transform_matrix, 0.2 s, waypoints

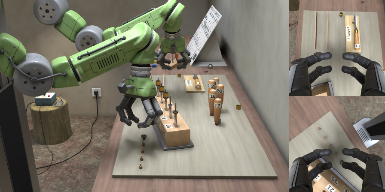R 384 -115 81, -7 -20 -98, -85 53 -5, 23, tips 18 -19 131, 18 20 131, -18 19 130, -18 -20 131. L 496 302 134, 4 40 -92, 100 -3 3, 23, tips 18 20 130, 18 -20 131, -18 -20 130, -18 20 131. Base. Camera 472 -993 535, -7 92 -38, 100 6 -3
right matrix: -0.525 -0.849 -0.068 0.384 -0.826 0.526 -0.202 -0.115 0.207 -0.050 -0.977 0.081; gripper: 0.023; thumb: 0.018 -0.019 0.131; index: 0.018 0.020 0.131; middle: -0.018 0.019 0.130; ring: -0.018 -0.020 0.131
left matrix: 0.014 0.999 0.042 0.496 0.916 -0.030 0.400 0.302 0.401 0.032 -0.916 0.134; gripper: 0.023; thumb: 0.018 0.020 0.130; index: 0.018 -0.020 0.131; middle: -0.018 -0.020 0.130; ring: -0.018 0.020 0.131
base: 0.000 0.000 0.000

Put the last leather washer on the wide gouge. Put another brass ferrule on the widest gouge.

right matrix: -0.727 -0.659 -0.193 0.383 -0.637 0.752 -0.172 -0.094 0.259 -0.002 -0.966 0.070; gripper: 0.024
left matrix: -0.110 0.994 -0.023 0.500 0.913 0.110 0.393 0.350 0.393 0.022 -0.919 0.121; thumb: 0.018 0.021 0.130; middle: -0.018 -0.019 0.130
